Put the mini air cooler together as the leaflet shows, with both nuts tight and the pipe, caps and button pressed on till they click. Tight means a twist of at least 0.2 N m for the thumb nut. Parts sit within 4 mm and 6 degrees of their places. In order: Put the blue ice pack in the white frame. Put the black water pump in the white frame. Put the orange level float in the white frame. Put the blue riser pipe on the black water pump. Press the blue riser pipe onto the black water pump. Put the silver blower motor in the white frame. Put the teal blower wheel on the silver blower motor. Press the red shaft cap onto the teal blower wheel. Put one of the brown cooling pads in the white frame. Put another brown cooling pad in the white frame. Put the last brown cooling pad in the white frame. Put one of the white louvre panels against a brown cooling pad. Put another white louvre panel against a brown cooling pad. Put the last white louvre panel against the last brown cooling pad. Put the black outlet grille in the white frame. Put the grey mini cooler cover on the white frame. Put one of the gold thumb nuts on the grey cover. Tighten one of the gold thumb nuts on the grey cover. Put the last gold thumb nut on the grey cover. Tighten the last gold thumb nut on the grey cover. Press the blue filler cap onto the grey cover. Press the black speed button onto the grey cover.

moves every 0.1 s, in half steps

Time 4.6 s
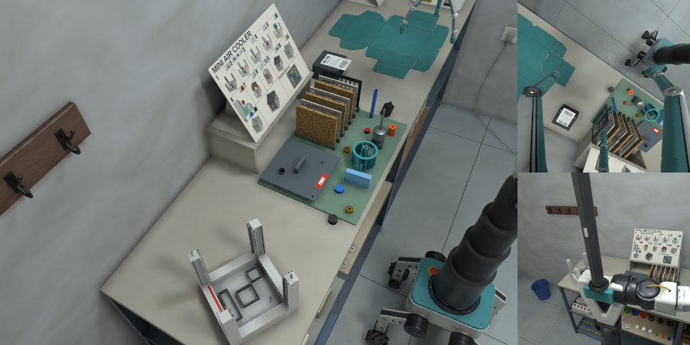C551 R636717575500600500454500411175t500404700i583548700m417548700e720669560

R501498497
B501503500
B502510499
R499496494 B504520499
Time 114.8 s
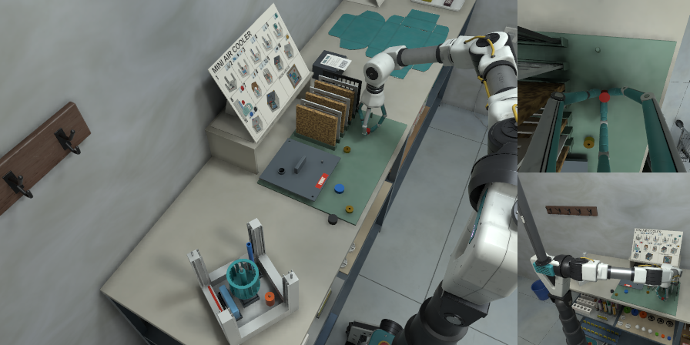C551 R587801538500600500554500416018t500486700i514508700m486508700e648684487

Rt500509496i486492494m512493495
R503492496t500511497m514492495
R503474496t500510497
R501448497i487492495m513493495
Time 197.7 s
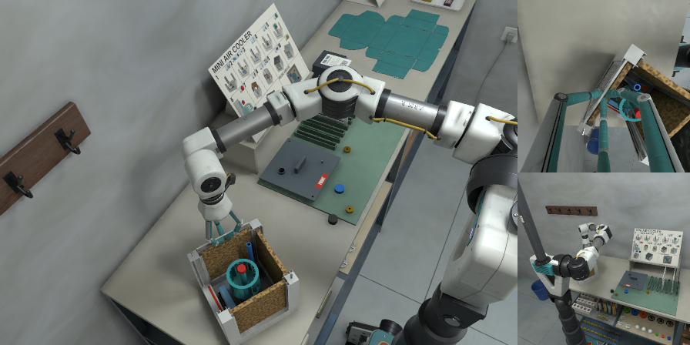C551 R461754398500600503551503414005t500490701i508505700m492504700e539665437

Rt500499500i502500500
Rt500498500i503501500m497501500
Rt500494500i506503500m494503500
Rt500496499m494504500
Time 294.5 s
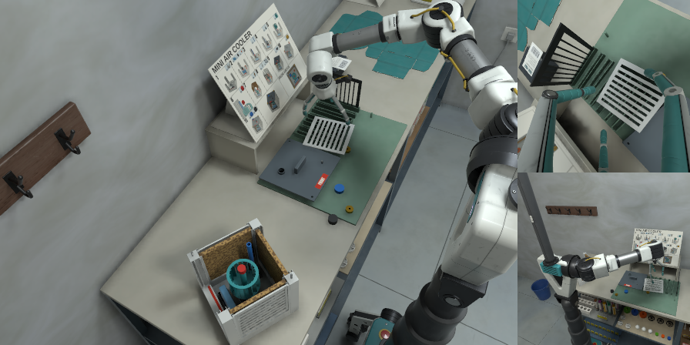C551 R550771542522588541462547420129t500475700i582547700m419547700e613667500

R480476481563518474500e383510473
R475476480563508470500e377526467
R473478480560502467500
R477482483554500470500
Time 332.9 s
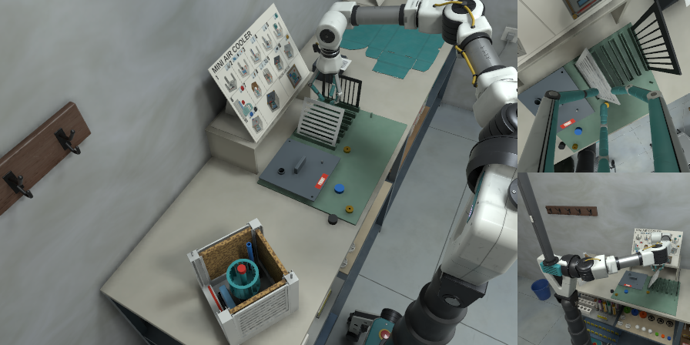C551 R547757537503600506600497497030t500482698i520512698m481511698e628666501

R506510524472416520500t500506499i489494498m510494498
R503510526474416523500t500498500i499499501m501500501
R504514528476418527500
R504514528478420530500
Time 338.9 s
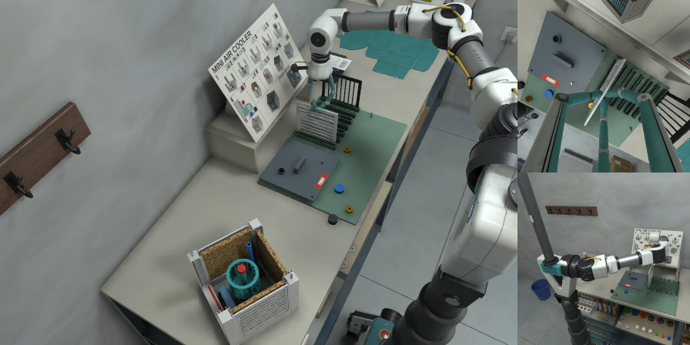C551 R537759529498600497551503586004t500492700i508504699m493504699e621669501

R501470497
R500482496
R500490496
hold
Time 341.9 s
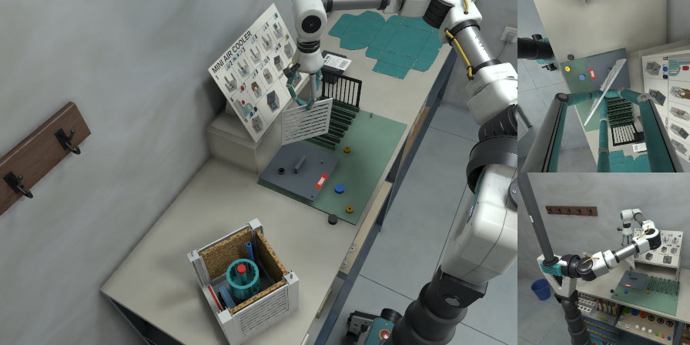C551 R523715481500600502466498594004t500492700i508504699m493504699e610649497

R463482363501428497500
R464480360503430496500e425478473
R464480360503430496500e422474466
R462480361503430496500e419476460
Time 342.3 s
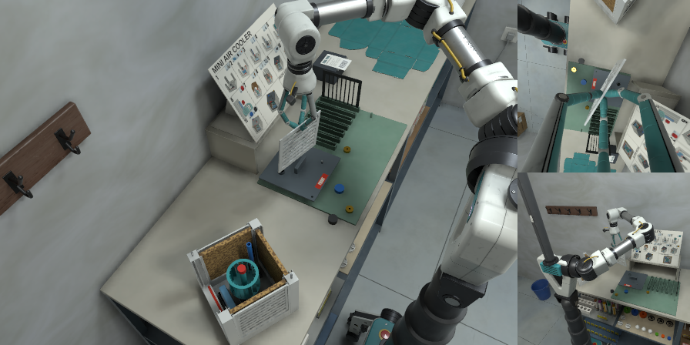C551 R516712458501600504430498572004t500492700i508504699m493504699e596645492

R462482361503428496500e414482456
R463482363502428495500e413484450
R463482363502428495500e412484444
R464480360500430496500e412486436
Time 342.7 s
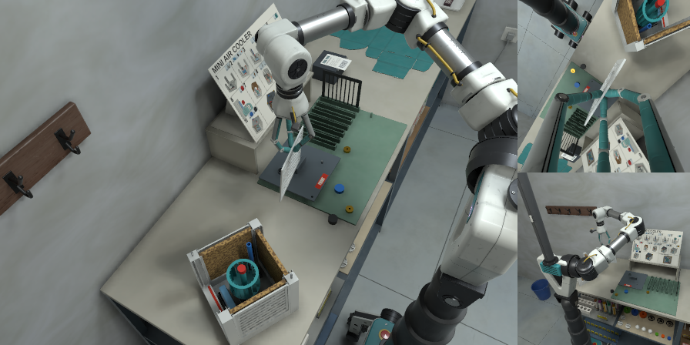C551 R511710438502600506409499541004t500492700i508504699m493504699e580641482

R464480360500430496500e411488430
R463482363502430495500e412492423
R466482368502432495500e417494420
R467484374502436495500e425494418
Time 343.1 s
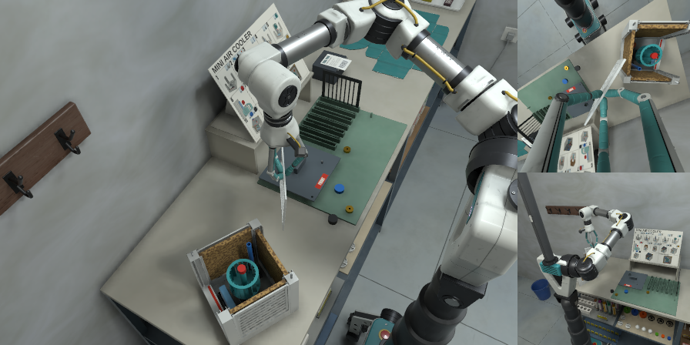C551 R504707415503600508400503500004t500492700i508504699m493504699e564639469

R472484387500444496500e438494425
R476488403500452496500
R481490424501460497500
R485496440501468497500
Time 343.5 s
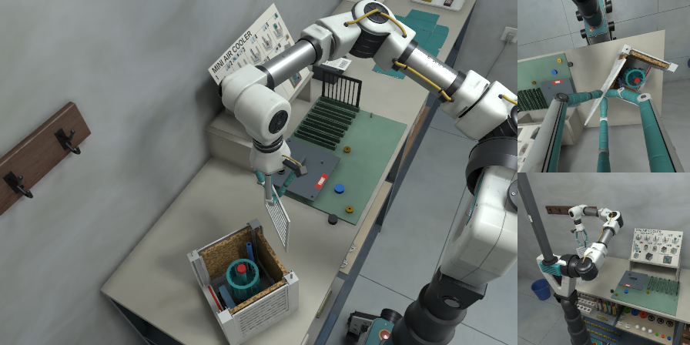C551 R498705395503600509407506464004t500492700i508504699m493504699e553638456

R487508452499476498500
R492520461499482498500
R494526473500488500500
R498524485
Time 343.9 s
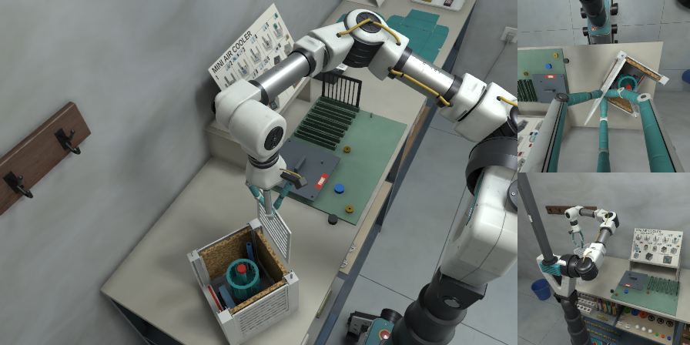C551 R496707388503600509412507453004t500492700i508504699m493504699e549640451

R501516493
R502510495
hold
hold
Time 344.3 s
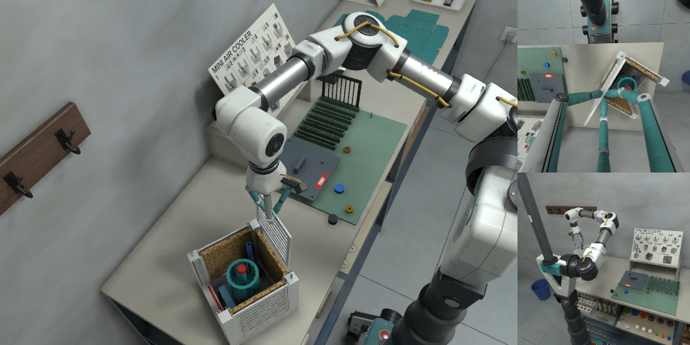C551 R496710387503600510412507452004t500492700i508504699m493504699e549641450

R501498497
hold
hold
hold
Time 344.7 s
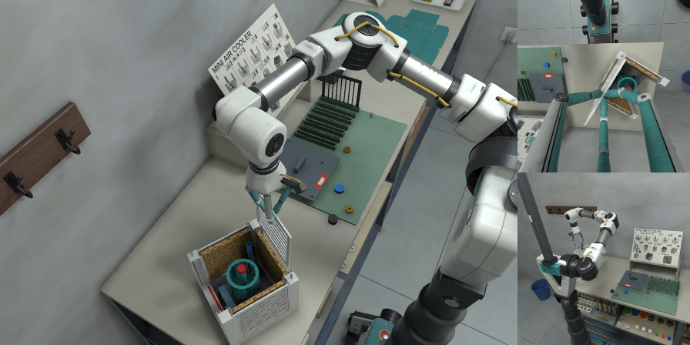C551 R496710387503600510412507452004t500492700i508504699m493504699e549641450

R501500497
R501504497502500499500
R501508497
R501510497
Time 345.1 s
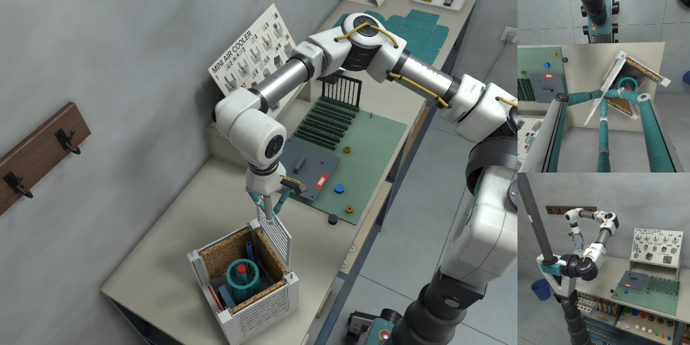C551 R496711388503599510412508452004t500492700i508504699m493504699e548641450

R501510497502500499500
R501510497
R501508497
R501506497
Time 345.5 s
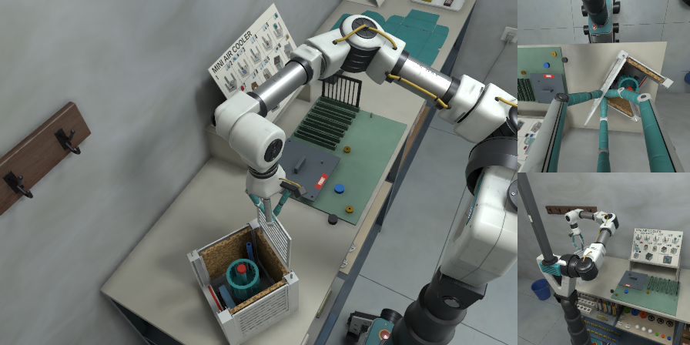C551 R496713388504599511413508452004t500492700i508504699m493504699e548642450

R503502496501500497500
R503500496
hold
hold
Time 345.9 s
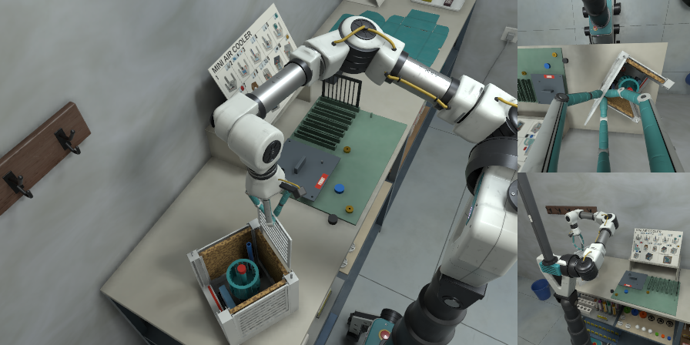C551 R496713388505599511413510452004t500492700i508504699m493504699e548643450

hold
R504502500501500502500
R507506501
R507512501
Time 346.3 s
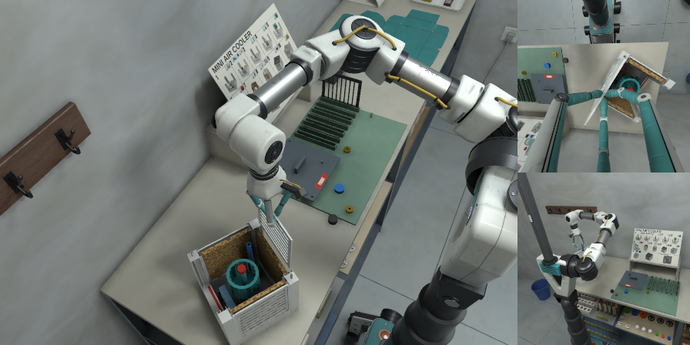C551 R497714388504599511413509452004t500492700i508504699m493504699e548643450

R505514497
R505512493
R505506488
R507502484
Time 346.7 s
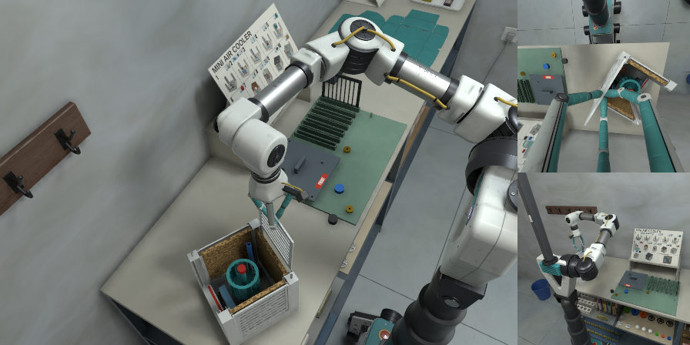C551 R497716387504599511413509452004t500492700i508504699m493504699e548644451

R510500481
hold
R505498488
hold
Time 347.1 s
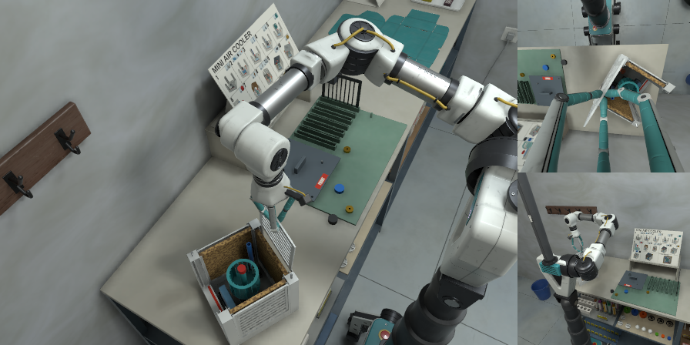C551 R498717386504599511413509452004t500492700i508504699m493504699e547644450

hold
hold
R498496501499500498500
R494494506496500497500
R490494510494500497500
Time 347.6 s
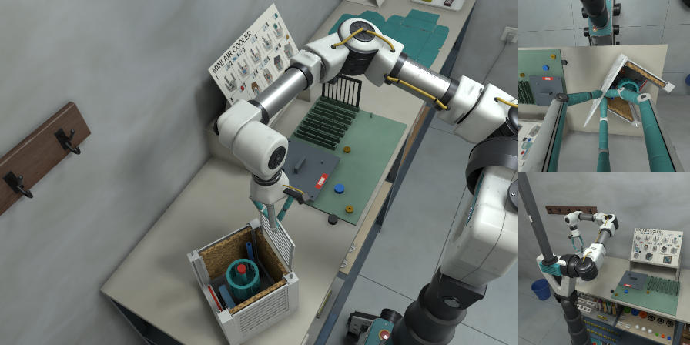C551 R498716386505599510413509452004t500492700i508504699m493504699e547644450

R488496511494500497500
R490498508494500497500
R494498501
R497500495
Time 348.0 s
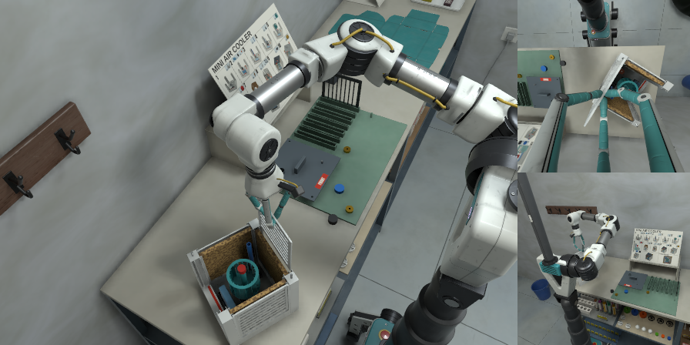C551 R496716388507600507413509452004t500492700i508504699m493504699e548646452

R503500489
R507500484
R509500484
R508500486
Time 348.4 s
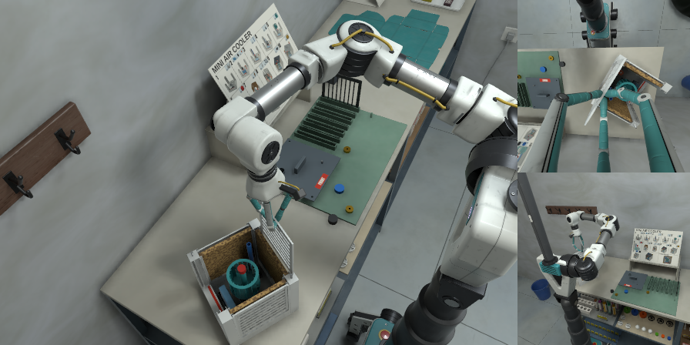C551 R497716386507600506413509452004t500492700i508504699m493504699e547646451

R506498490
R503498494
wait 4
R501500497
hold
hold
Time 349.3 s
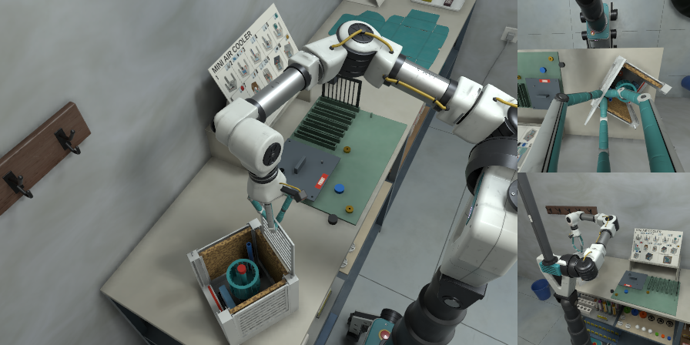C551 R497717385507600506413509452004t500492700i508504699m493504699e547646451

hold
R501496497
R500494500503500501500
R498490501505500502500
R497488504
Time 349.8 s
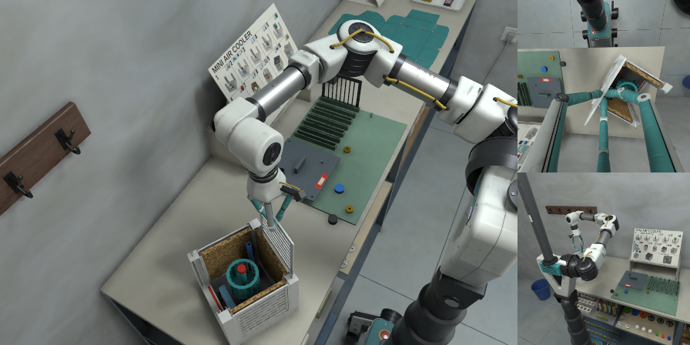C551 R497716386506599508413510452004t500492700i508504699m493504699e547646451

R496488502505500502500
R497488504505500502500e504484495
R496490502505500502500
R498492501504500503500
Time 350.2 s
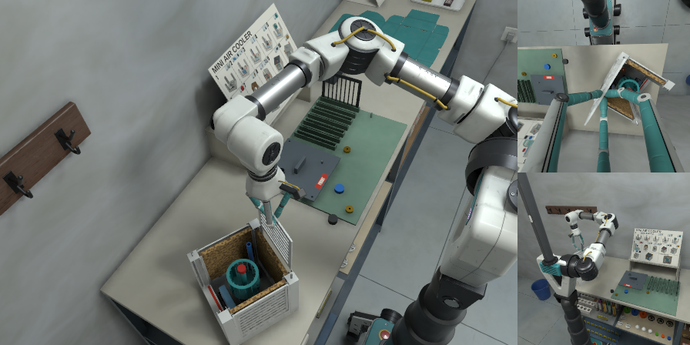C551 R497714387506599511413510452004t500492700i508504699m493504699e547643449

R499494498
hold
R501496497
R501496497
hold
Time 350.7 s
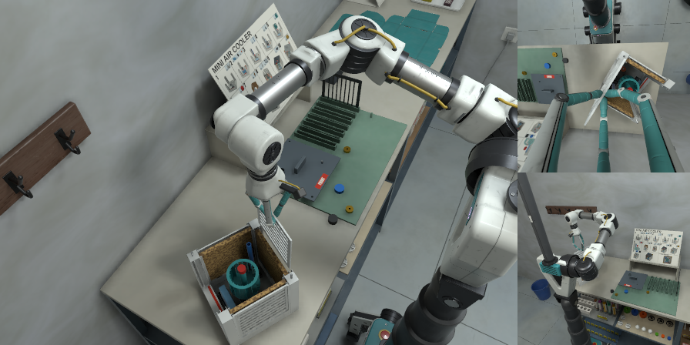C551 R496714388505599511413510452004t500492700i508504699m493504699e548642449

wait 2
R501502497
R499506498503500501500
R499510498
R501512497
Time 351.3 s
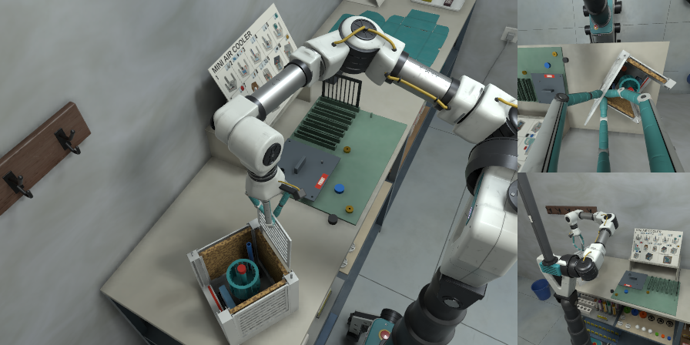C551 R496715388505599512413510452004t500492700i508504699m493504699e547643449

R503510494
R506506490
R507502484
R510500481
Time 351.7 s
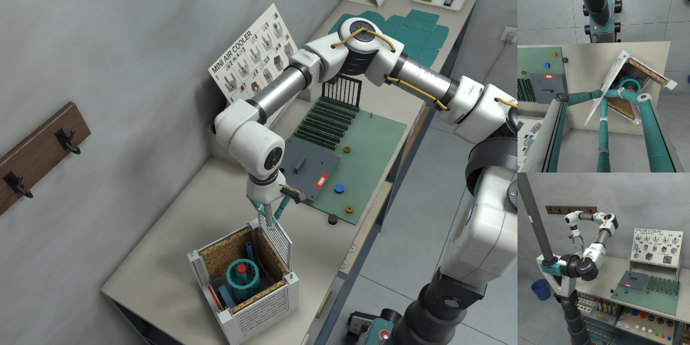C551 R496716387505599512413510452004t500492700i508504699m493504699e547643449

hold
R506498490
R503498494
hold
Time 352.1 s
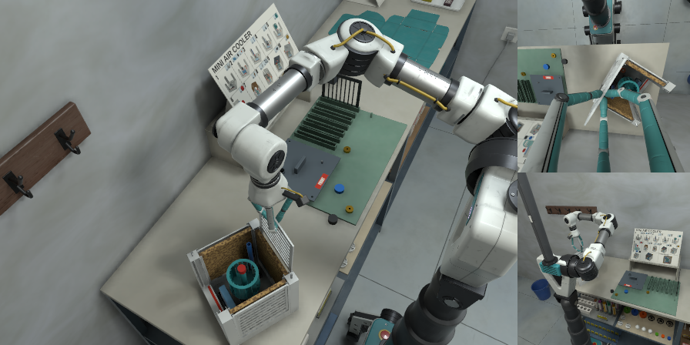C551 R497716385505599512413510452004t500492700i508504699m493504699e547643448

hold
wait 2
R498504501496500497500
R495508507491500496500
R492512511490500494500
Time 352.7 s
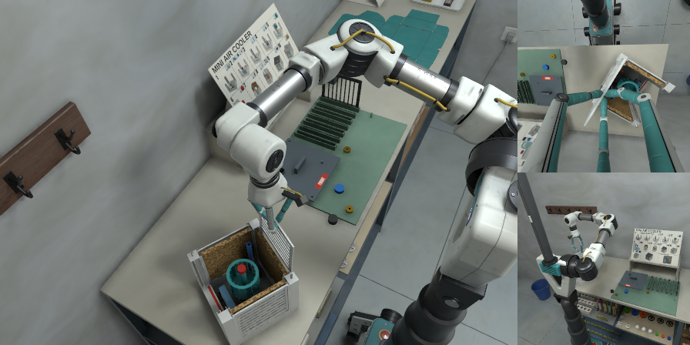C551 R497717386506599510413510452004t500492700i508504699m493504699e547644449

R492512514491500496500
R493508508494500497500
hold
hold
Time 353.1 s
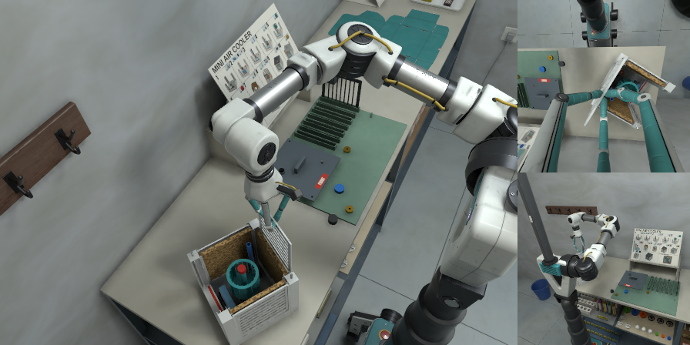C551 R496719388508600506413510452004t500492700i508504699m493504699e547647452

R501498497
hold
hold
R502518499
R500538500
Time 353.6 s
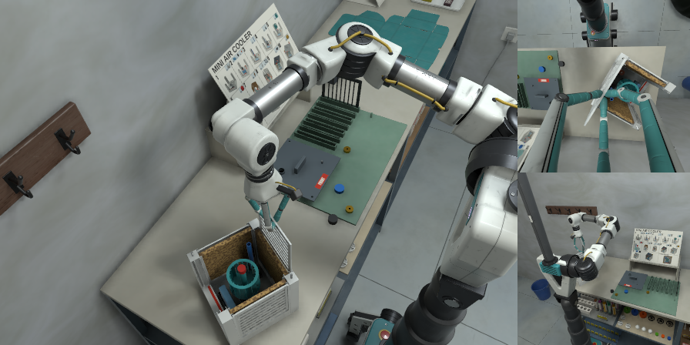C551 R496721388508600506413510452004t500492700i508504699m493504699e547648452

R500562500497500499500
R498576501
R500592500
R500602500
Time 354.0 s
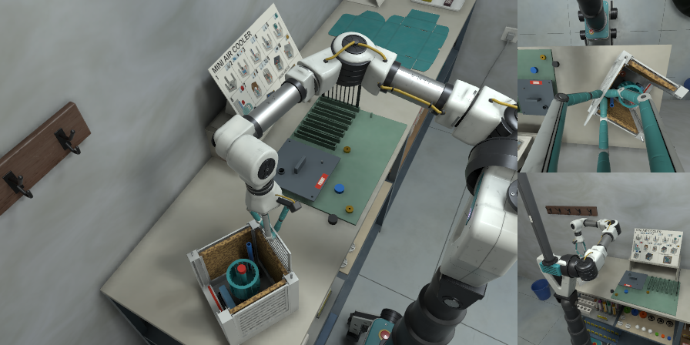C551 R496732388508600504413510452004t500492700i508504699m493504699e546655454

R502604499e494552506
R501600497e494548501
R501582497
R500560496
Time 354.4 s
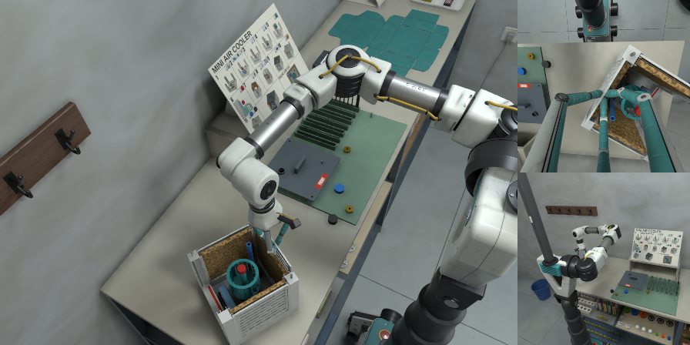C551 R496751389509600504413510452004t500492700i508504699m493504699e545663454

R501532497
R501514497
hold
Rt500503499i500501501m500501501
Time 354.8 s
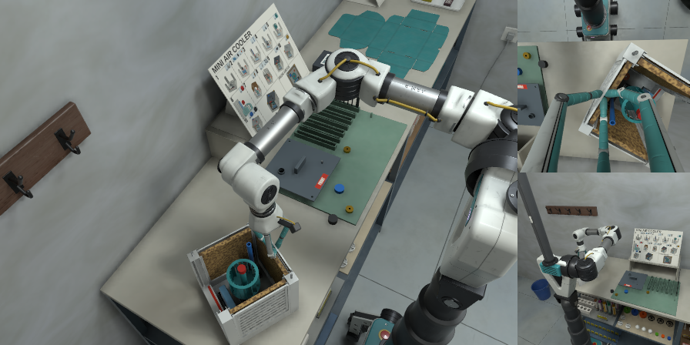C551 R496754389508600504413509452004t500492700i508504699m493504699e544666454

Rt500504498m499501501
hold
R501500497t500502499m500499500
Rt500500501i501499500
R501498497t500499501i502500500m499500500
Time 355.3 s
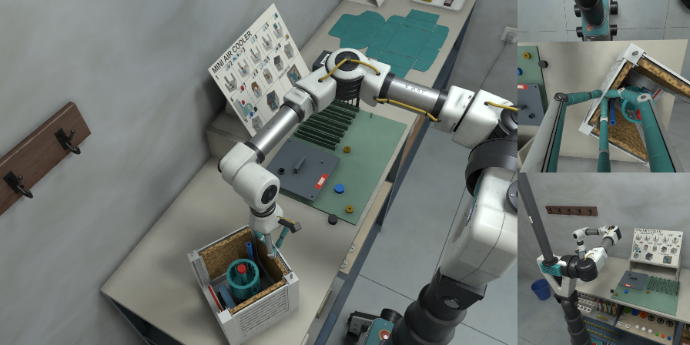C551 R496754389508600504413509452005t500490700i508505699m493505699e545666454

Rt500498500m498500500
Rt500498499i503501500m497501500
Rt500494499i506503500m494503500
Rt500496499m494503500
